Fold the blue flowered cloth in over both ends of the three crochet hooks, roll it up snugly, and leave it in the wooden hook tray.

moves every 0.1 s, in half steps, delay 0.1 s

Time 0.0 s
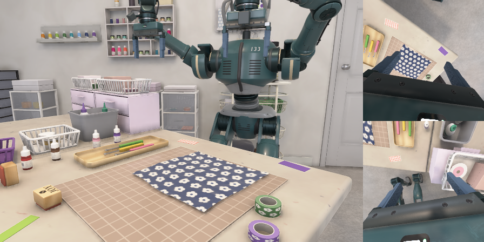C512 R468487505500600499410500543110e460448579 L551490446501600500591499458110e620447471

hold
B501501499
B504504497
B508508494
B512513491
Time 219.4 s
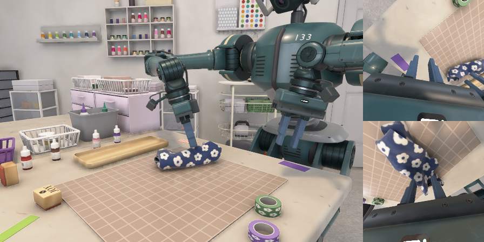C512 R509552423527596500495502600036e476493495 L566546400479598502402479506020e630490343

R480516528497468519500 L472510553501500512500
R480518528497470519500 L469510554501500514500
R483520527498472517500e499490515 L469510554502500513500
R485522524499476515500e499494515 L469510554501500512500
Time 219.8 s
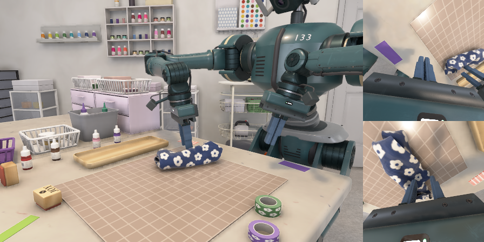C512 R505556429513599502471502596032e476493499 L560549411470595503405470506002e616492345

R490526515500484509500 L469510554501500512500
R497530505 L469510554501500512500
R500530500499498502500 L473508547501500510500
R500528500499500502492 L476506540501500510500
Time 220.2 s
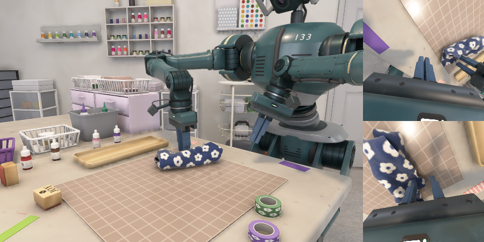C512 R503562432507600503462500592032e476494501 L553551423462593503408462506002e601497350

R502518496500500500500 L481506531502500508500
R504506493500500500484 L486504522502500505500
R504504493 L493502512e488514509
R503504495501500498493
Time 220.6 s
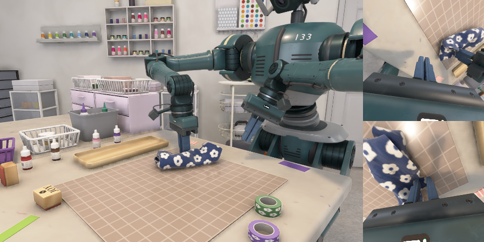C512 R503565431506600502461501592016e476495500 L549552429458591504410458506002e593501354

R504504493
R504504493502500501495
R504504493
R504504493
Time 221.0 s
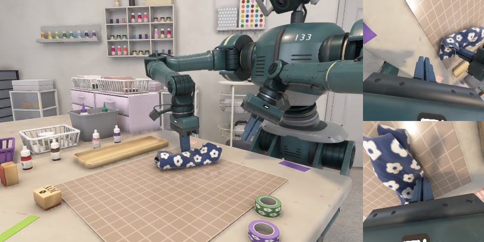C512 R504565429506600502461500592003e476496498 L549552430458591504410457506002e593502355

hold
hold
hold
R497482501504502488500
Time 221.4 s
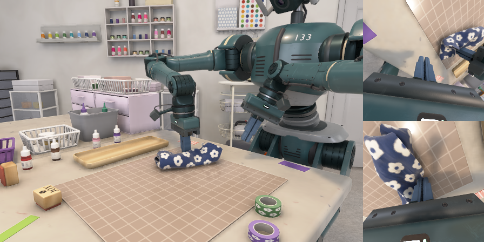C512 R504565428506600502461500592003e476496497 L549552430458591504410457506002e593502355

R496458500510502478500 L493500501499500502500
R495444497512500474500 L468500505499500506500e493526510
R498444495512500473500 L441500512501500510500e485538519
R501446489511500472500 L424500514502500513500
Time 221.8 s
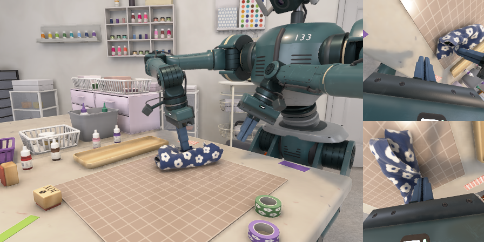C512 R503556428521597509462500592003e476494497 L544552430455589504411455506002e592504356

R501448485511500472500 L420498514500500516500
R503454486512500474500 L430504508501500519500
R502462488509500480500 L445512497500500521500
R502478492504500488500 L456516490500500521500
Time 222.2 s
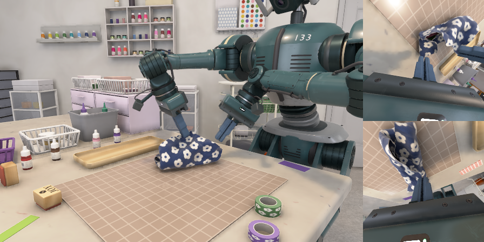C512 R504545425541590516462500593003e476492492 L528553432444583505417444505002e587509360

L460518485501500519500e514512494
L467520482
L474520481500500504500
R499500502 L479518484
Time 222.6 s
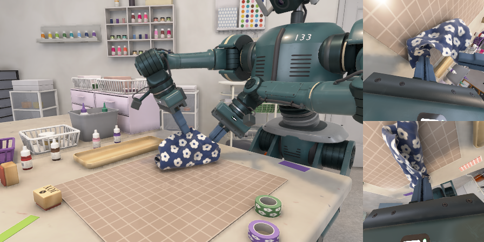C512 R504543425544588517462501592003e477492490 L520557429436577505424436505002e589512360

L483512486502500501500
L490506490
hold
hold
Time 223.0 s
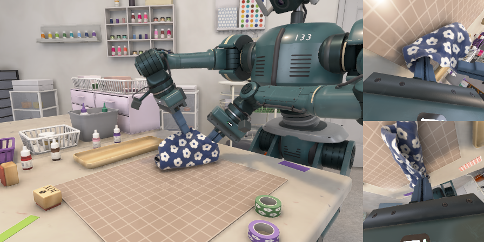C512 R504543425543588517462501592003e477492490 L517559427435576506424435505002e591513359

hold
R498512512495500497500
R496522525489500494500
R493526530487500495500
R494528528487500500500e497504553
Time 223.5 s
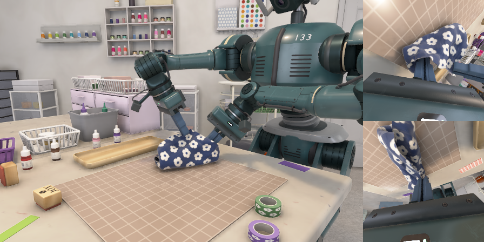C512 R504545428545588514462505592003e476494495 L517559427435576506424435505002e591513359

R497532526486500501500
R499534522487500502500
R499534515488502505500
R499534511487502507500 L504498500
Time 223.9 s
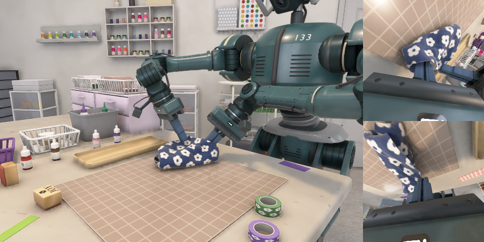C512 R503552433545589505462514591003e476496505 L517559427435576506424435505002e591513359

R501530507489502508500 L523488499
R500528504492502507500 L544476499500500496500
R499526502493502508500 L559464505499500486500e502468488
R499524502493502508500 L564460512497500476500e485454494
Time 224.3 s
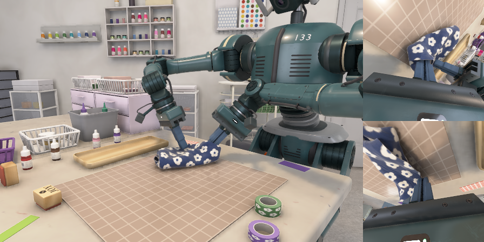C512 R503559435540592497462520591003e476498511 L522556427436577506423436505002e593512358

R499514502 L559464516498502474500
L548472512499500477500
R500500500 L527484505499500486500
L510494503
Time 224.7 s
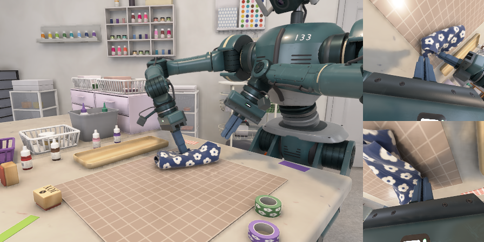C512 R502563435537593494462521590003e477499513 L535548429451587504413450506002e590504357

hold
hold
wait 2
L494512477501500507500
L491524454501500514500
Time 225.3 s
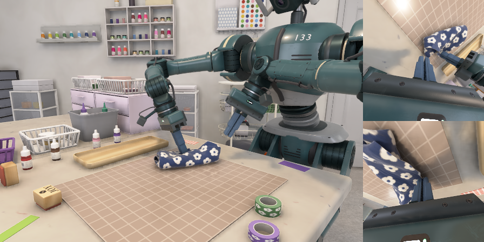C512 R503563435537593494463521590003e477499513 L536548429453588504412452506002e590503357

L488530446501500519500
L484530453502500522500
L480530478501500523500
L478524504500500521500
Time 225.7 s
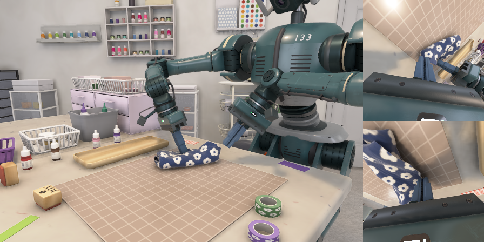C512 R503563435537593494463521590003e477499513 L533554419441581505419441506002e603508351

L478516520500498513500e498548517
L480510525502498505500e486540522
R497502501 L482506525
R495504504 L484506521
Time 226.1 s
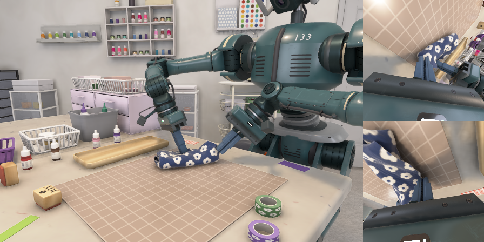C512 R503562435537593494463521590003e477499513 L528558422433574506426433505002e604517354

R495506504 L483504518
R497504505499500502509 L485504515
R497502505 L491502509
R497502505500500500515
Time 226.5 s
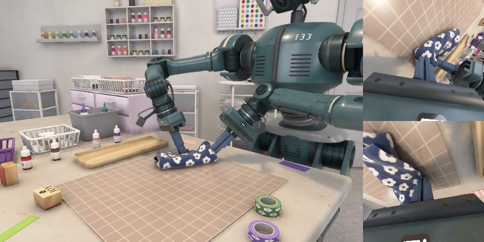C512 R502563436536593493462521590003e477499514 L525559426433574506426433505002e599520358

R495500509
R495500513
R493496517
R492490519
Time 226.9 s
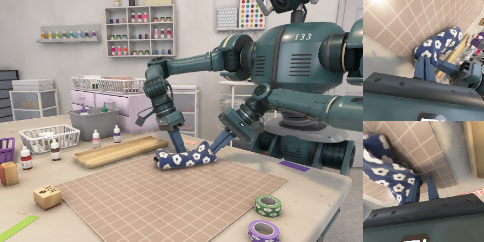C512 R501564438536593493462521590018e477499516 L524559426433574506426433505002e598520358

R495470509
R501450494502500501540
R510448469504500509540
R522460446508502518540
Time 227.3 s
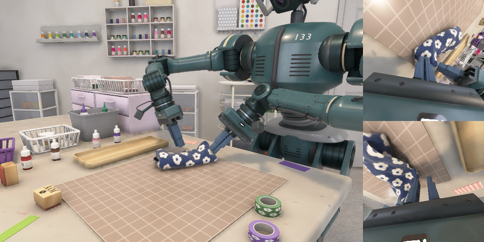C512 R500557440536593494462521590020e477496518 L524559426433574506426433505002e598520358

R529476434513502523540
R530488432514502525540
R524496443511502522537e505482407
R517498459508502515500e508484430
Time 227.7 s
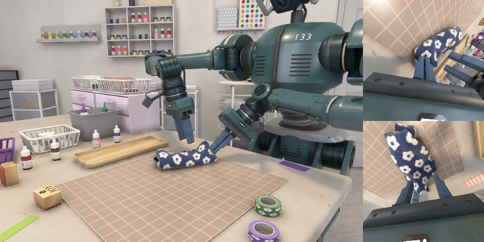C512 R505551426520598501461507592056e476493498 L524559426433574506426433505002e598520358

R509498480504500509500
R504498493
hold
hold
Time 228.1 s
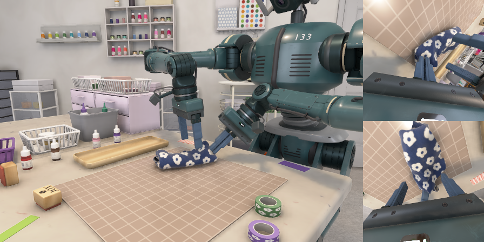C512 R508551421512599505462500592084e477490489 L524559426433574506426433505002e598520358

L529482493498500495500
L558468486499500486500e515466476
L572470475499500477500e523456469
R500504500499500502492 L577482467498500470500e531456469
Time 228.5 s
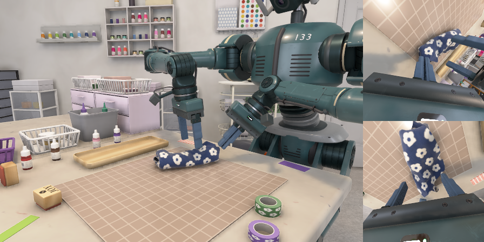C512 R508551421513599505462500592084e477490489 L533554424439579505421438505002e600516356

R505518496495500513500 L575486463497502467500
R510532494490500522500 L570486463497502464500
R510540494491500518500 L565486464497500464500
R505546498 L561484467498500465500
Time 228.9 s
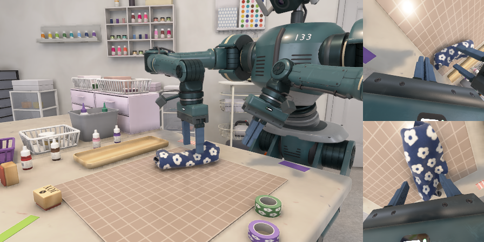C512 R509555420502600501461500592076e477491488 L549551416460592504409460507002e607507350

R501546498499500502500 L556484469497500467500
R500540500 L548486474497500471500e516470488
R500522500 L529492484500500484500e509478496
R500508500
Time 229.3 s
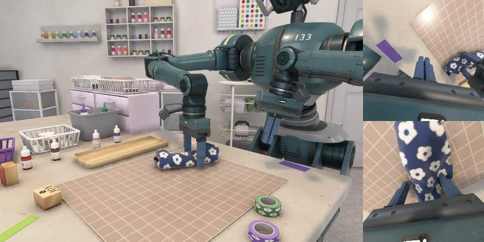C512 R510565420500600500462500592076e478496487 L560548410481598502402481507002e611501347

hold
R500500500500500500490
R501500498
hold
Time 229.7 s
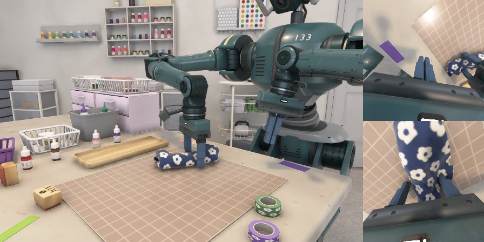C512 R510565420500600500462500592069e478496487 L560548410482598502402482507002e612500346

hold
R500500500500500500491
R501500498
R500500496500500500494
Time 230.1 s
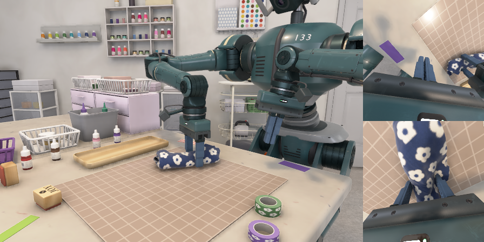C512 R510565420500600500462500592057e478496486 L560548410482598502402482507002e612500346

hold
R501500498
R500500500500500500497
R500500500
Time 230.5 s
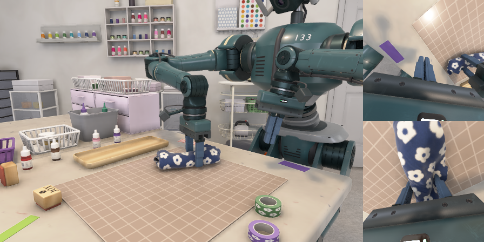C512 R510565419500600500462500592049e478496486 L560548410482598502402482507002e612500346

hold
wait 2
R500500500500500500497
R500498500500500500509
R500498500500500500497
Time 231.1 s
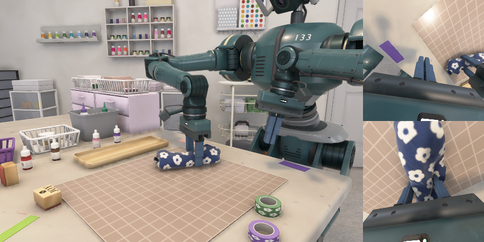C512 R510565419500600500462500592046e478496486 L560548410482598502402482507002e612500346

hold
hold
hold
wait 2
Re500486496
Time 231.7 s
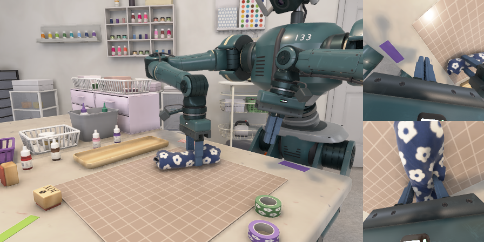C512 R510564419500600500462500592044e478496486 L560548410482598502402482507002e612500346

Re499470493
Re500466491
hold
hold
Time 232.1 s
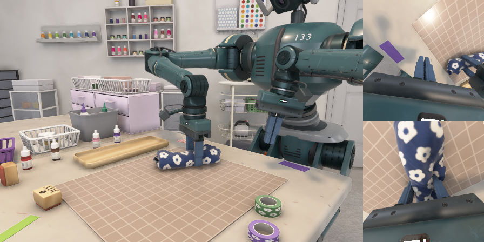C512 R510564419500600500462500592044e478491484 L560548410482598502402482507002e612500346

Re499496502
hold
hold
hold
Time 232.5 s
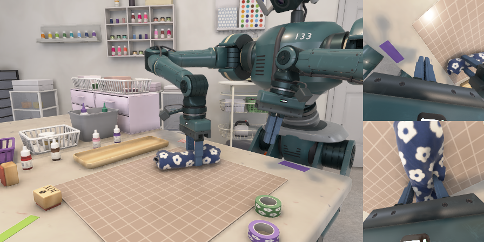C512 R510564419500600500462500592044e478490484 L560548410482598502402482507002e612499346

hold
R500494500
R500488500
R500480500
R500478500
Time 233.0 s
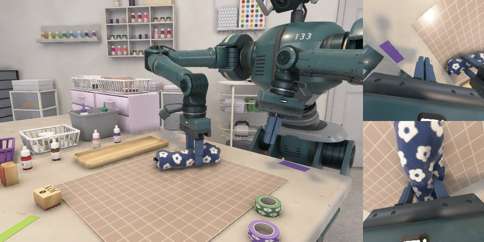C512 R510563419500600500462500592044e478489484 L560548410482598502402482507002e612499346

R500486500
hold
R500498500
hold
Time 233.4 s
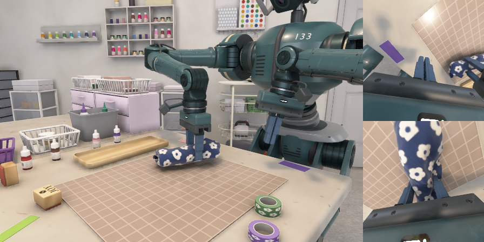C512 R510560419500600500462500592044e478488485 L560548410482598502402482507002e612499346

hold
R500470500
R495442502498500499500
R476438510493494496500
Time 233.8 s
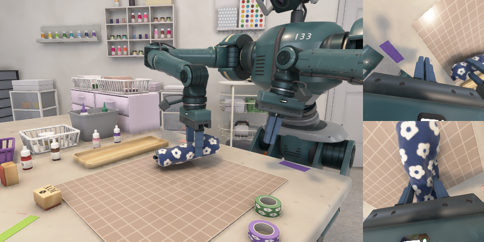C512 R510556419500600500462500592044e478487485 L560548410482598502402482507002e612499346

R456450519487490491497
R437472525480486487496
R425490530476482485509
R426502533478482486497
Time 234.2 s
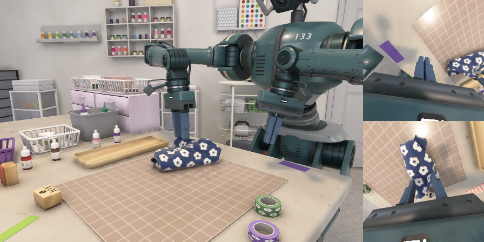C512 R499547424508599488454514588040e476484500 L560548410482598502402482507002e612499346

R456502519487490491500
hold
R501500498500500500497
hold
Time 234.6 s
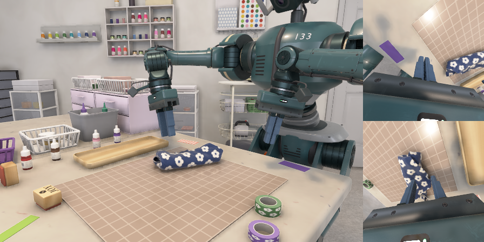C512 R491547427515597481450524583034e476487512 L560548410482598502402482507002e612499346

R500500500500500500497
hold
R500500500500500500497
hold
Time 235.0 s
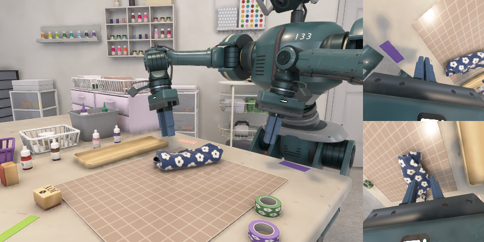C512 R491547427515597481450524583028e476487512 L560548410482598502402482507002e612499346

R500500500500500500497
hold
R500500500500500500497
hold
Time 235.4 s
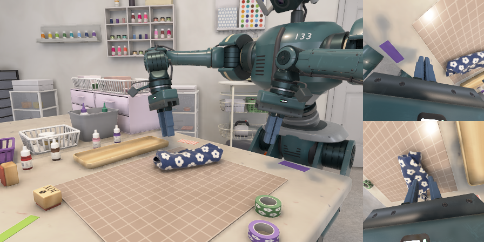C512 R491547427515597481450524583022e476487512 L560548410482598502402482507002e612499346

R500500500500500500497
hold
R500500500500500500497
hold
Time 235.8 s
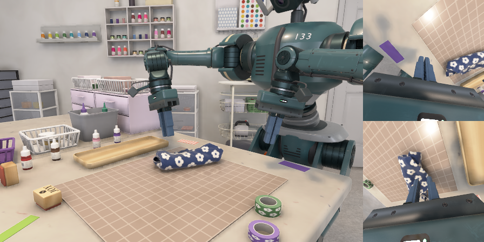C512 R491547427515597481450525583016e476487512 L560548410482598502402482507002e612499346

R500500500500500500497
hold
R500500500500500500497
hold
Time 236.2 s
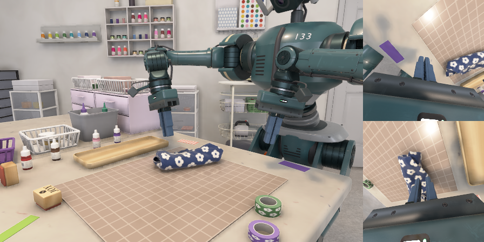C512 R491547427515597481450525583009e476487512 L560548410482598502402482507002e612499346

R500500500500500500497
hold
R500500500500500500497
R503500499502500501540
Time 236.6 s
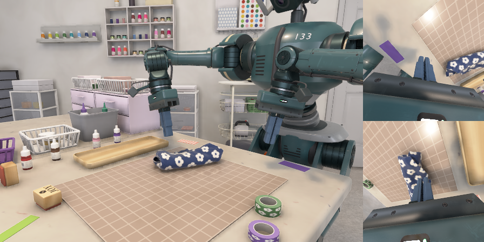C512 R491547427515597481450525583000e476487512 L560548410482598502402482507002e612499346

R512502495504502502540
R521502491506506506540
R529504488508508507540
R533504489511506506540
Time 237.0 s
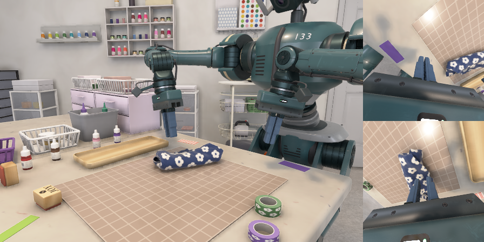C512 R494547426512598483452520585021e476487509 L560548410482598502402482507002e612499346

R536504488512508507540
R537504486511508508540
R538504484511508508537
R535504485511508508500
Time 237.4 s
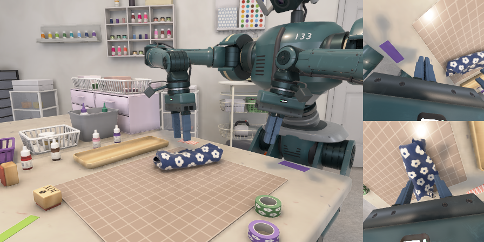C512 R502548423506599492456510589057e476485500 L560548410482598502402482507002e612499346

R530504487510506507500
R525504491507506504500
R522502494505504503500
R514508496505504503500
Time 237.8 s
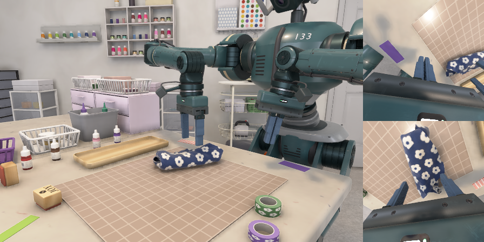C512 R509549420501600498461502592080e477484489 L560548410482598502402482507002e612499346

R506526497
R503544499
R501550498
R501550498e501516494
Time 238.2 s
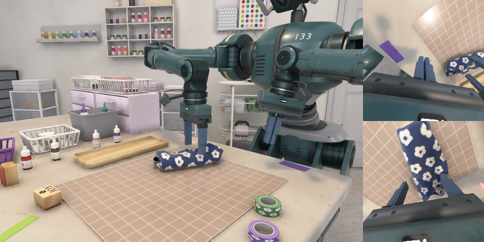C512 R510556420500600500462500592080e477487486 L560548410482598502402482507002e612499346

R500546500e502514492
R500536500e501518498
R500522500500500500496e501514498
hold
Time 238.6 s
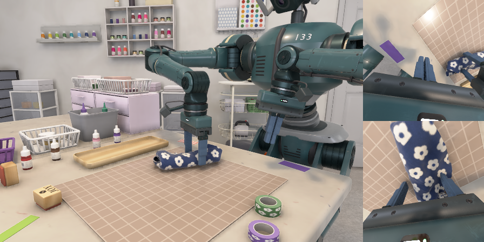C512 R510562419499600501462499592080e478490484 L560547410481598502402481507002e612500346

R501522498496498498496
hold
R502520496493500496496
hold
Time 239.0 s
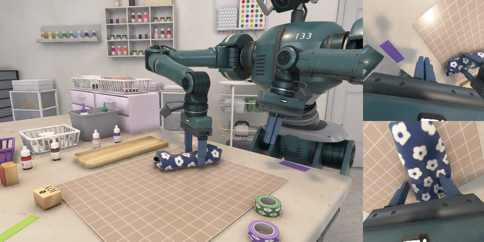C512 R510562420498600503461497592073e478490483 L560548410482598502402481507002e612500346

R502520496493500496496
hold
R503520495493500496496
hold
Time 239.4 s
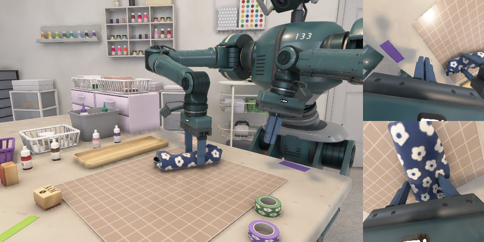C512 R510562420499600503462497592068e478490483 L560548410482598502402481507002e612499346

R503520495493500496496
hold
R503520495493500496496
hold
